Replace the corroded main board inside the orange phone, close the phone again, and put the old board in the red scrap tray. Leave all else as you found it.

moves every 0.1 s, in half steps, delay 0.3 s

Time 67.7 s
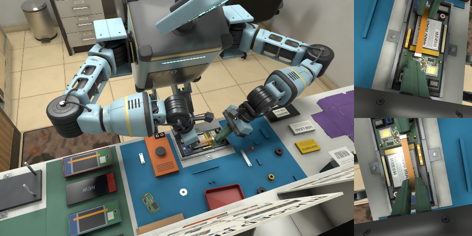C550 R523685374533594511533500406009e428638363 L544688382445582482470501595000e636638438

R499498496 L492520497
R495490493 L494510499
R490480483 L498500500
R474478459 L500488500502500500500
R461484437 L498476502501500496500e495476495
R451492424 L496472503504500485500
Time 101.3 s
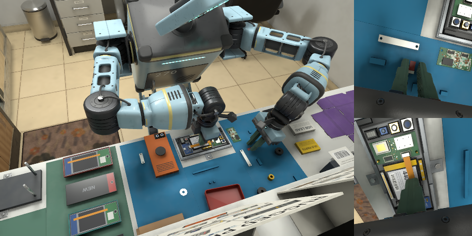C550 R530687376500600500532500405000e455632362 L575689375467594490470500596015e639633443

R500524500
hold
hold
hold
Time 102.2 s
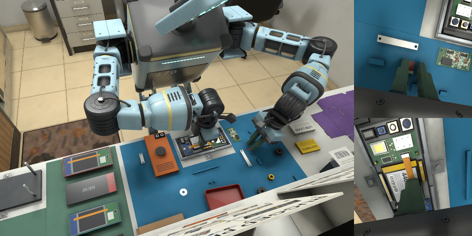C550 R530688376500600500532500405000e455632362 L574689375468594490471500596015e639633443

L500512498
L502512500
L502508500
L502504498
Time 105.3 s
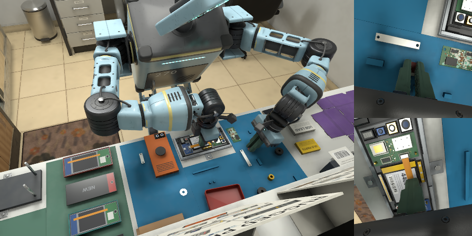C550 R531688376500600499532499405000e455632362 L575692375468594490472500596009e639634443

hold
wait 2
L500502498500500500497
hold
L498502500500500500497
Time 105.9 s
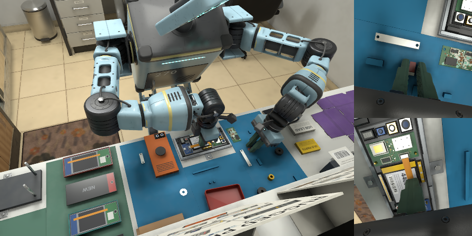C550 R531688376500600499532499405000e455632362 L575692375468594490472500596015e639634443

hold
hold
R498488500 L500486500
R490474497 L496470501
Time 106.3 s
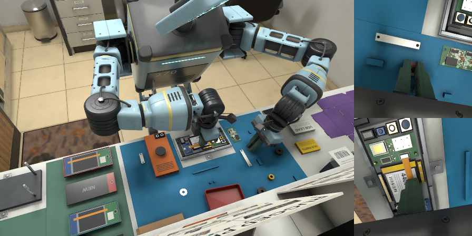C550 R531688376500600499532499405000e455632362 L575692375468594490472500596009e639634443

R466466491 L482452504500500502496
R442470486500500500540 L461446511501500504509
R423480480500500500540 L438456517499500504490
R414492478502500500540e412496504 L420474521499500506497e485480478
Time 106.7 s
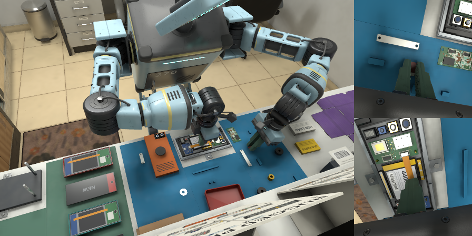C550 R529684375500600499532499405000e451630362 L574688375467594490472500596009e639632443

R410498478502500502530e406500509 L413490524499498506500
R408500478e411502514 L411496527499498506500
R410500478e412502520 L411502527499500506500
R412500476500500500500 L414504524499500506500
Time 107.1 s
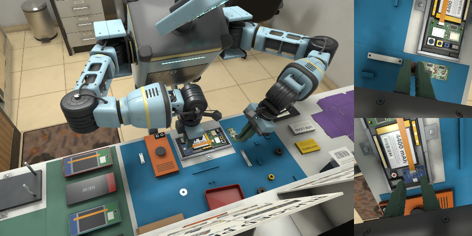C550 R512681371501600500532500405039e433630363 L560680379464593489471500596009e636628439

R410502476 L424512523499500506500
R410510480 L438522519
R425516482 L463522511499500504500
R442528486 L486522504
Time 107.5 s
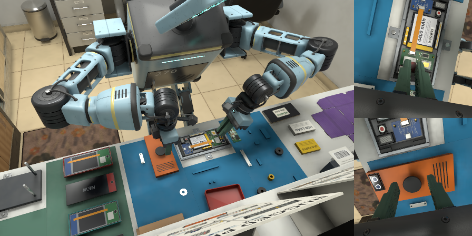C550 R493681366500600500532500405048e413631368 L541681385461591488470500596009e630627430

R467532493 L500514502
R487528496
hold
R500504500
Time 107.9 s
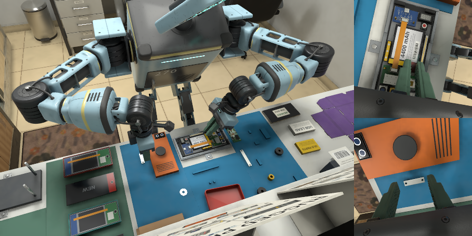C550 R478685362500600500532500405048e401635374 L535685387458590487470500596009e628629428

R502500500500500500500
hold
hold
hold
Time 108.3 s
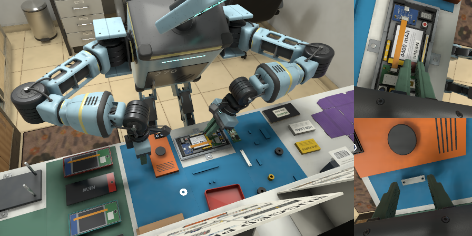C550 R477688362500600500532500405048e401636374 L535685387458590487471500596009e628629428

hold
hold
hold
L498500500
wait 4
L502502498
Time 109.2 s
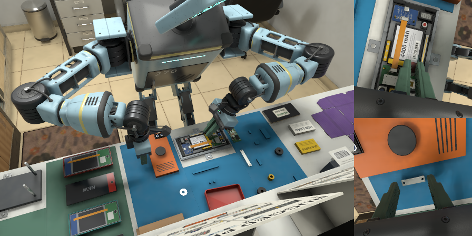C550 R477688362500600500532500405048e401636374 L534685387458590487471500596009e628629428

L502506498
L500512500
L500512500
L500510500
L500506500
hold
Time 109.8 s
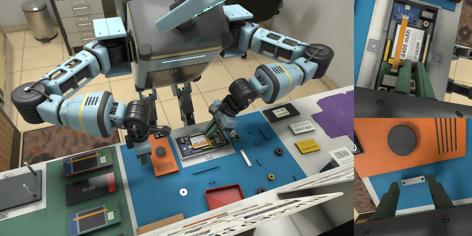C550 R477688362500600500532500405048e401636374 L535687387458590487471500596009e628630428

hold
L500500500500500500505
hold
hold
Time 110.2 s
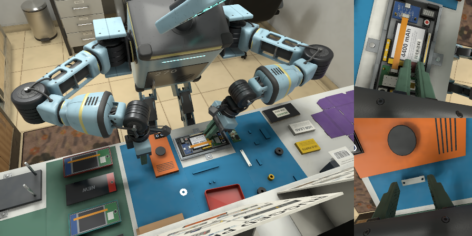C550 R477688362500600500532500405048e401636374 L535688387458590487471500596009e628631428

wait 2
L500494500
L500488500
L502490500505500489500
L504496501507500477500
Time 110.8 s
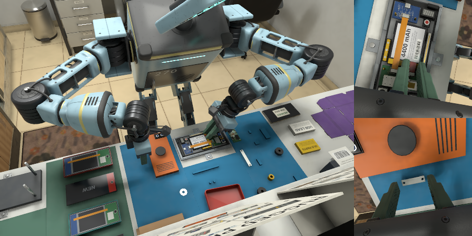C550 R477688362500600500532500405048e401636374 L535688387458590487471500596014e628631428

L502500502508500471500
L502500502510500470500
L504500501510500470500e455466468
L504500501510500470500
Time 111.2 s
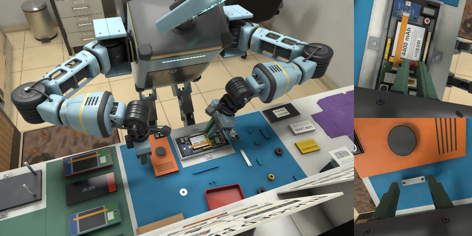C550 R477688362500600500532500405048e401636374 L535686387471595491470500596014e623626423

L504500501510500470500
L502500502508500473500
L502500500504500483500
hold
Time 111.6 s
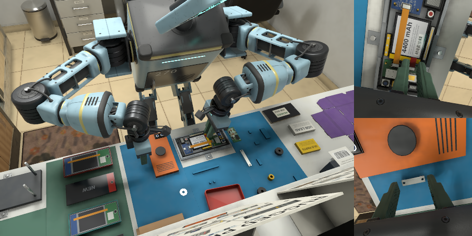C550 R477688362500600500532500405048e401636374 L536686387493600498470500595014e613620416

hold
L500500502500500500486
hold
L500500500
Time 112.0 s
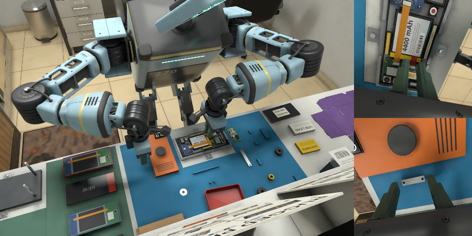C550 R477688362500600500532500405048e401636374 L537686387500600500470500595014e609618414

hold
hold
L500506500
L500514500
L500518500e498500498
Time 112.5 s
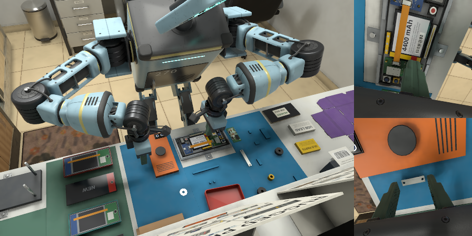C550 R477688362500600500532500405048e401636374 L537686387500600500470500595000e609618414

L500516500e498500498
L500518500
L500522500
hold
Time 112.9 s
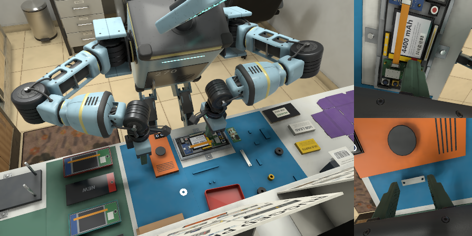C550 R477688362500600500532500405048e401636374 L537688387500600499470501595000e609618414

L500522500
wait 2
R500506498 L500510500
R500512498 L500498500
R500514500 L502482500
R500512500 L509468495
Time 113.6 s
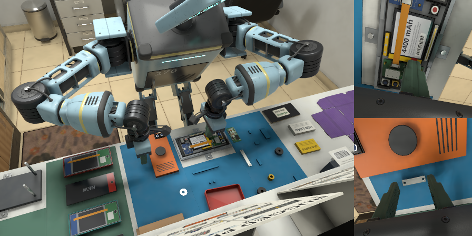C550 R477688362500600500532500405048e401636374 L537689387500600499470501595000e609618414

R500510502 L531466477
R500508500 L557472460500502500540
L576484449500502500540e540500529
R500500500500500500460 L583494446500500500540e538506527
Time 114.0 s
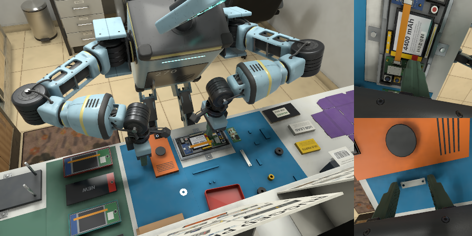C550 R477691362500600500532500405048e401637374 L538684386500600500470500595000e611617416

R500500500500500500460 L585500444500500500540e531510522
R500500500500500500460 L583506444500500500540e527514518
R500500500500500500490 L574520451500500500532e520520511
R500500500500500500490 L561532461e513520506
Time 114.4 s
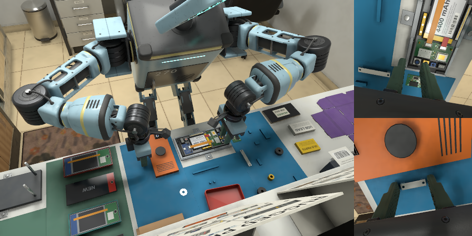C550 R477692362500600500532500405042e401637374 L554681375500600500471500596039e619618421

R500502500500500500490 L535534477e506518501
L513530492
L502518498498500498500
hold
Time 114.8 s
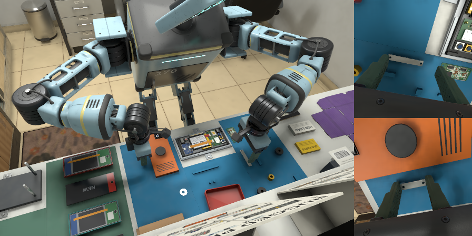C550 R477692362500600500532500405041e401638374 L569686366500600501471499596079e622622423

hold
hold
hold
R500484500 L500504500
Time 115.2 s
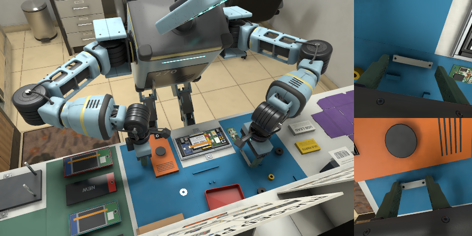C550 R477692362500600500532500405041e401638374 L570689365500600500471500596079e622623423

R504468501 L500510500
R523452505 L500514500
R544448508 L500514500
R567462515e564472469 L500510500
R584480521e576480465 L500508500
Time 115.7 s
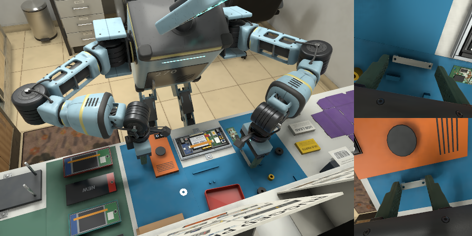C550 R478687362500600500532500405041e403635373 L569690365500600500471500596079e622624422

R592492522e586490466
R592500522e591492471 L500502500500500500460
R592502522 L500498500500500500460
R590504522 L500500500500500500460
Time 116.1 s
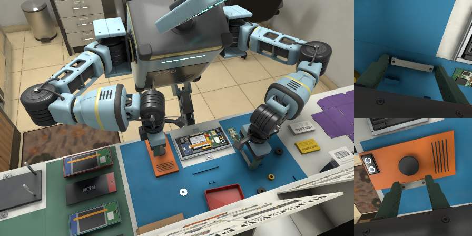C550 R493680366500600500532500405041e419631366 L569693365500600500471500596079e622625422

R584510521 L500500500500500500490
R569518517 L500500500500500500490
R540524509 L500500500500500500490
R515524504
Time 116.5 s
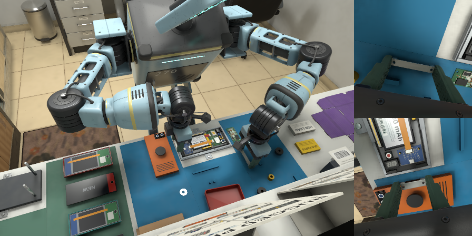C550 R513681371500600500532500405041e439631362 L569692365500600500471500596070e622625422

R502514502
hold
hold
hold
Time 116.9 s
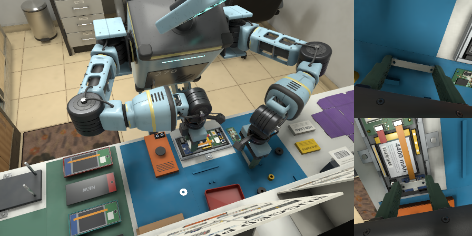C550 R520685373500600500532500405041e444633362 L569692365500600500471500596070e622625422

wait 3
R500508498
R500514498
R498514500
R500512500
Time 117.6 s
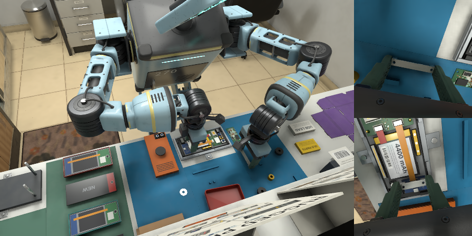C550 R520685373500600500532500405041e444633362 L569692365500600500471500596070e622625422

R500512500
R500518500500498500500
R500524500e500504500
R500528500
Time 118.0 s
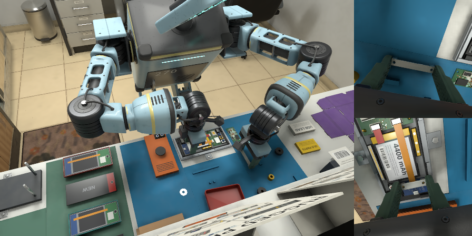C550 R520688373500600500532500405041e444635362 L569692365500600500471500596070e622625422

hold
R500526500
R500516500
R500506500
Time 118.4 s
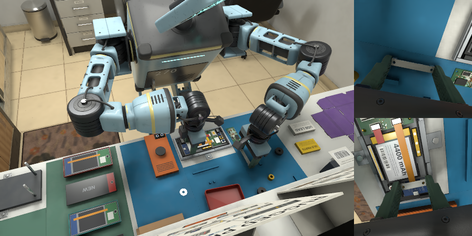C550 R520688373500600499533499406041e444634362 L569692366500600500471500596070e622625422

R500504500
hold
hold
R500500500
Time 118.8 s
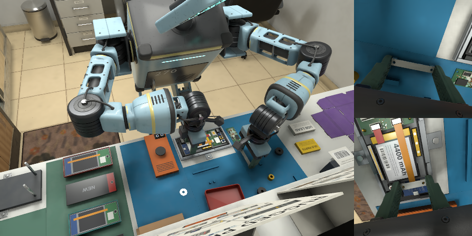C550 R520688373500600500533500406041e444634362 L569692365500600500471500596070e622625422

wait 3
R500500500500500500510 L498484500
R500500500500500500507 L494464503
L480450513
R500498500 L461448526
R498486500 L437460539
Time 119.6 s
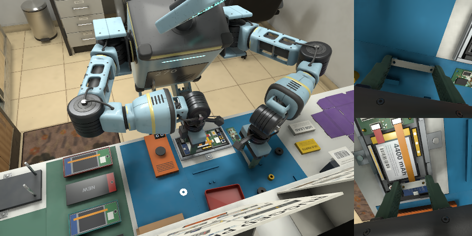C550 R520688373500600500533500406050e444634362 L569690365500600500471500596070e622623423

R492472497 L424482547e476474487
R469464492 L416494550
R442464488 L418500552502500502500
R419476485500502500500 L424510547
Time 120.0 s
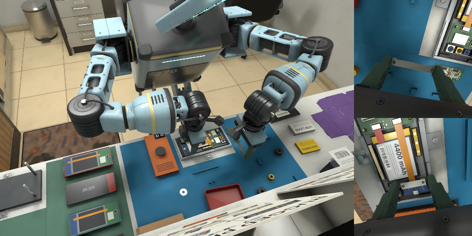C550 R520686373500600500533500406048e443632362 L559681372501600500471501596070e618618421

R409492482e405494517 L437518539
R413508484 L463524523
R427518486 L485526510
R456524492 L498518502
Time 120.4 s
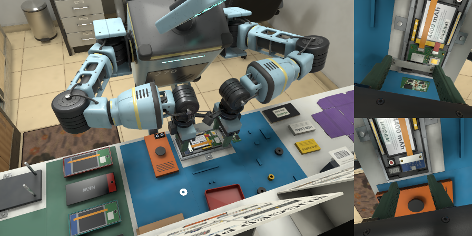C550 R506680370500600500532500405048e427630364 L542682382500600500471500596070e611616416

R483524496
R496516501
hold
hold
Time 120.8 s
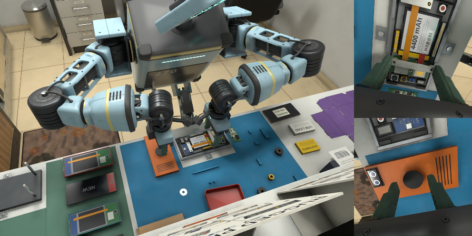C550 R493684367500600500532500405048e416633367 L539686384500600500471500596070e610618415

hold
L500500500
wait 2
L500506500500498500500
L500514500
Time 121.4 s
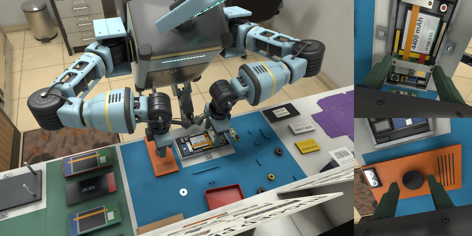C550 R493685367500600500532500405048e416634367 L539686384500600500471500596070e610618415

L500514500
L500512500
L500514500
L500516500
L500520500e495504497
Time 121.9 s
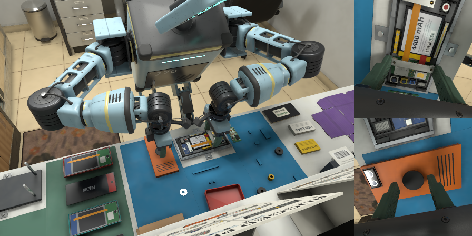C550 R493685367500600500532500405048e416634367 L539688384500600500470500595070e610619415

L500526500
hold
L500518500
L500508500
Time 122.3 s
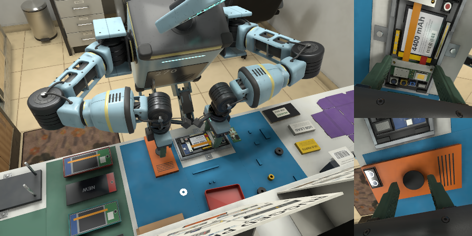C550 R493685367500600500532500405048e416633367 L539689384500600499470501595069e610619414

L500498500
L500496500
hold
R500500500
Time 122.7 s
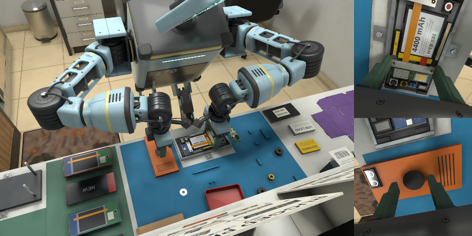C550 R493685367500600500532500405048e416634367 L539690384500600500470500595070e610619414

hold
L500498500500500500510
R500508500 L500498500500500500508
R502514500
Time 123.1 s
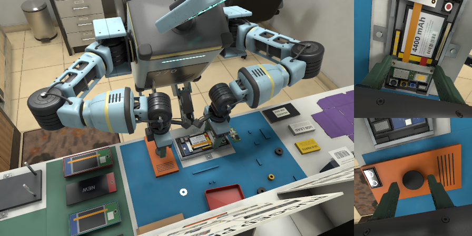C550 R493685367500600500532500405048e416634367 L539689384500600500470500595070e610619414

R502516500
R500516500 L500498500
R498512500 L500484500
R500508500 L506470501
